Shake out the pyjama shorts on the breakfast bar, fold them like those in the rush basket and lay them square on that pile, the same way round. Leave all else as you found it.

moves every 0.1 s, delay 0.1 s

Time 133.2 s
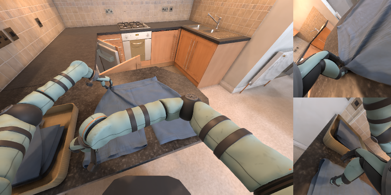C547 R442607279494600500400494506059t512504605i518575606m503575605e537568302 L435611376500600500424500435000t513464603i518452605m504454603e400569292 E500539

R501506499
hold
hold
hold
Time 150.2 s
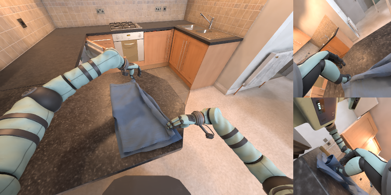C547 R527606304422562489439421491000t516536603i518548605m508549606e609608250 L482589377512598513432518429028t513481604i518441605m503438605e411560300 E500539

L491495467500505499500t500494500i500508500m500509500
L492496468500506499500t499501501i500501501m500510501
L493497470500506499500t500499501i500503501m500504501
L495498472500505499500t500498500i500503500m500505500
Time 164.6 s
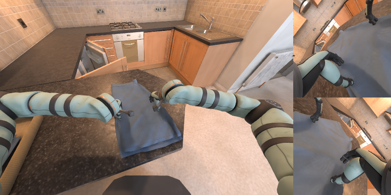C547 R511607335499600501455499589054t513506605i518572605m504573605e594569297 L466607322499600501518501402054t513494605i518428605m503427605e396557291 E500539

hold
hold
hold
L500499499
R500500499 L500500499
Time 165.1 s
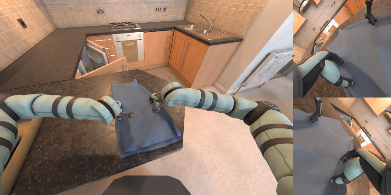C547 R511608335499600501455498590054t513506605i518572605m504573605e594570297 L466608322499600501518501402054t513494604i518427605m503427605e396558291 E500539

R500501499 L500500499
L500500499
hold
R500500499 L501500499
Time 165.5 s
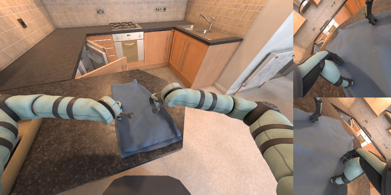C547 R511608335499600501455499590054t513506605i518572605m504573605e594570296 L466608322499600501518501402054t513494604i518427605m503427605e396558291 E500539

L501500499
R500500499 L500500499
R500500499
L500500499
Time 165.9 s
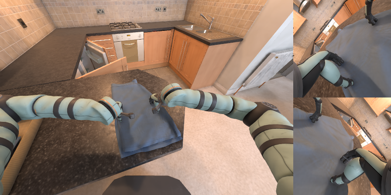C547 R511609336499600501455499590054t513506605i518572605m504573605e594571296 L466609322499600501518501402054t513494604i518427605m503427605e396559291 E500539

R500499498t500503500i500496500m500496500 Lt500499500i500501500
R500500498 L500500499t501484499i500510500m500505500
Lt502469495i499520498m500510499
R500500499t500507500i500495500m500498500 Lt503460488i499526494m500515497
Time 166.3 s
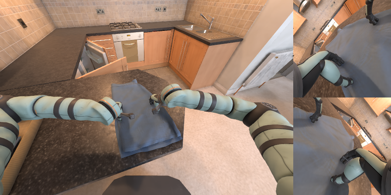C547 R511610335499600501455498590049t513508605i518569605m504569605e594571296 L466610322499600501518501402035t513482604i517436605m503431605e396559291 E500539

R500500499t501521497i500486499m500493499 L501500499t502472490m500515497
R500500499t502531492i499479496m500489497 Lt499517503i501491502m500500501
R500500499t502523494i499484497m500489498 Lt498531507i501480504m500490502
R500498499t501512497i500490498m500490499
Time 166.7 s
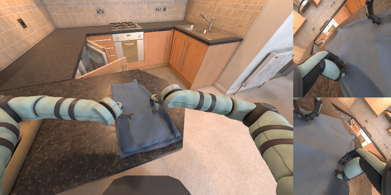C547 R511610335499600501455499590015t514530601i517553603m504562604e594571296 L466610322499600501518501402012t514467601i517445604m503440604e396559291 E500539

Ri500495499m500492500 Lm500493501
Rt500502500i500496499m500493499 Lm500496501
Rt500504499i500495499m500494499 Lt500504501
Rt500505499m500495500
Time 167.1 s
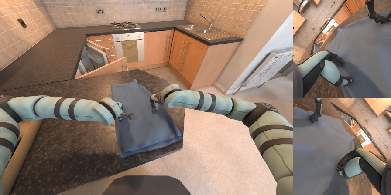C547 R511610335499600501455499589000t515537600i517546602m504551603e594571296 L466610322499600501518501402045t513489604i518431605m503431605e396559291 E500539

Rt498483504i501512503m500508502 Lm500498500
Rt498477505i500518503m500515503 Lt500503500
Rt499477504i500519503
R501496499t500493502i500505501m500503501 L501498499t500507499i500496500m500494500
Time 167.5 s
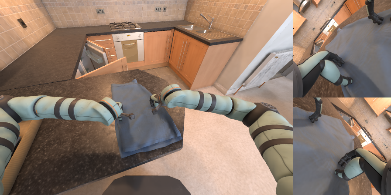C547 R511610335499600501455498589030t513519604i518561605m504562605e594571296 L466610322499600501518501402046t513490605i518431605m503431605e396559291 E500539

R501493500i500498500 L501496499t500508499m500493500
R501492500t500498500i500501500m500502500 L501495499
R501493499t500491500i500509500m500509500 L501494498t500503500m500498500
R501495499t500488500i500512500m500512500 L500495498t500498500m500502500
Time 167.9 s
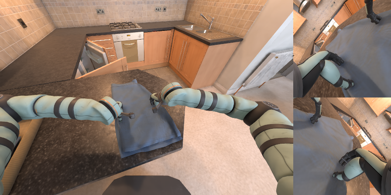C547 R511608336499600501455498589036t513515605i518564606m504564606e594570297 L467608322499600501518501402058t513497604i518428605m503424605e397558292 E500539

L500497499t500496501i500502500m500501500
R500500499 L500500499t500491501i500505500m500502500
R500504499 L500504499t500499500i500499500
R500506499 L500505499i500498500
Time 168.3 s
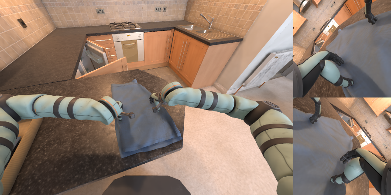C547 R511608336499600501455499590053t513506605i518572606m504572606e594570296 L466609322499600501518501402050t513491605i518430605m503426605e396559292 E500539

R500505499 L501503499m500501500
R500503499
Rt500502500i500498500m500498500
Rt500508500i500495500m500497500 Lm500501500
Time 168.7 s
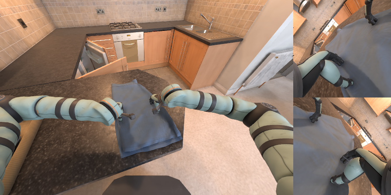C547 R511610336499600501455499590054t513506605i518572606m504572606e594571296 L467610322499600501518502402054t512494604i518428605m503427605e397559292 E500539

Rt500513499i500492500m500495499
Rt500510499 L500499499
Rt500506499m500495499 Lt501501501
R500500499i500496499m500495500 L500500499
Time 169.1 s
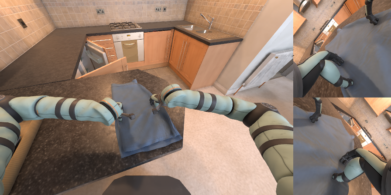C547 R511610336499600501455499590038t513516604i518565606m504568605e594571296 L467610322499600501518502402054t512494604i518428605m503427605e397559292 E500539

R500501499m500495500 Lm500501500
hold
Rt500501500i500499500 L500501499
R501501499t500500501
hold
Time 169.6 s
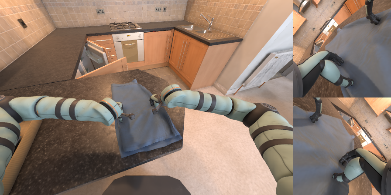C547 R511611336499600501455498589035t513516604i518563605m504563605e594572296 L466610322499600501518502402053t513494605i518428605m503427605e396560292 E500539

R500501499 Lt500501499
Rm500498500
Ri500499500 Lm500502501
Lt500501500
Rt500500499
Ri500499500
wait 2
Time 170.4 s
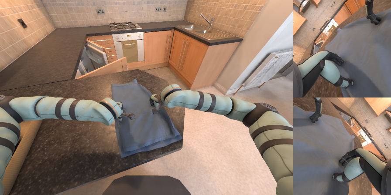C547 R511611336499600501455498590034t513515604i518563605m504562605e594572296 L466610323499600502518502402054t513494604i518428605m503428606e396560292 E500539

Lt500499500i500501500m500501500
R501502499 Lt501487499i500509500m500505499
Ri500500501m500501500 Lt502473496i500517498m500509498
R500501499 Lt503464491i499523496m500513497
Rt500500501m500501501 Lt503467489i499522494m500515497
Lt501483494i500513496m500512498
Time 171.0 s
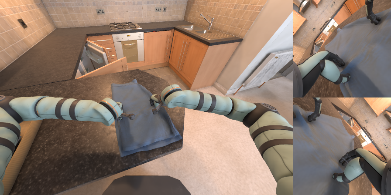C547 R511610336499600501455498590035t513516604i517563606m504563605e594572296 L466611322499600502518502402013t515468600i517446603m503437603e396560292 E500539

R501502499i500501500 Lt499500501i500504500m500508500
Ri500501499 L500500499t498507504i500500502m500502502
Rm500501500 Lt498508505m500501502
R500502499 L501501499t499507503i500499501
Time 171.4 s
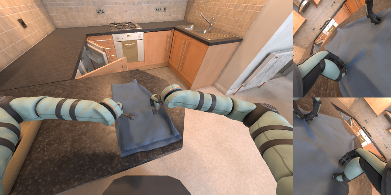C547 R511610336499600501455498589034t513516605i518563605m504563605e594572296 L466611322499600502518502402003t514464600i517450603m503446603e397560292 E500539

R500501499m500501500 Lt499505502m500501501
Lt499504502i501498501
R500502499t500501500 Lt499505502
Rt501510498i500495499m500497499 Lt499508502i500494502m500497501
Rt502521495i500488498m500493498 Lt499513502i500490502m500493501
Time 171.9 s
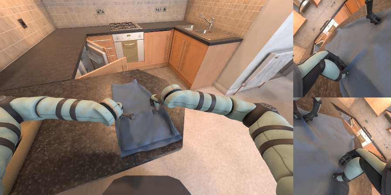C547 R511611336499600501455499590033t512517604i517563605m504563605e594572297 L466611323499600502518502402008t513469603i518450604m503446604e397560292 E500539

Rt503529490i500482496m500490497 Lt500515502i500488501m500492501
R500501500t502522492i500487497 Lt500515502i500488501m500492501
Rt501509498i500493499m500494500 Lt500514501i501489500m500493500
Rt499499502i500497500m500498501 L500501499t500513501i501491501m500494501
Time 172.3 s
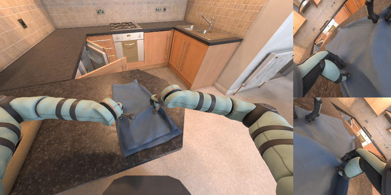C547 R511611336499600501455498589006t515536600i518554603m504555603e594572296 L467611323499600502518502402026t513478604i517440605m503439605e397560292 E500539

R501501499t499496502i500499500m500499501 Lt500513501
R501502499t499496502 Li500495501
Rt499497502i500500501m500499501 Lt500510501
Rt499497502 Lt500500501i500504500m500503500
Rt499495501i500501501m500501501 Lt501488498i500508498m500504499
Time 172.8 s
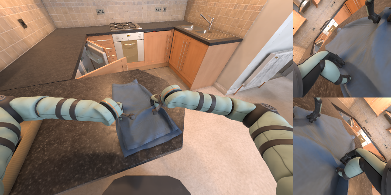C547 R511611336499600502455498589011t514531603i518554604m504554604e594572296 L467610322500600502518502402034t513483604i518436606m504437605e397560292 E500539

Rt499492502i500503501m500503501 Lt502474492i499518496m500508498
Rt499491501i500504500 Lt504463484i499524492m500512496
Rt499491502i500504501m500503501 Lt503473488i499518494m500510497
Rt499492501i500504501m500503501 Lt501490497i500508498m500506499
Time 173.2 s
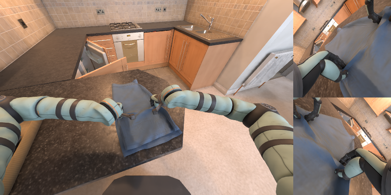C547 R511611336499600502455498589016t514527604i518555605m504556605e594572296 L467611322499600501518501402002t514462599i517451602m504445603e397560292 E500539

Rt498492501i500504501 Lt500498501i500504500m500502501
R501502499t498492501 L500500499t500503502i500502500m500501501
Rm500502500 L500501500t499504503i500501501
Ri500503500 L500502500t499505503i500500501m500501501
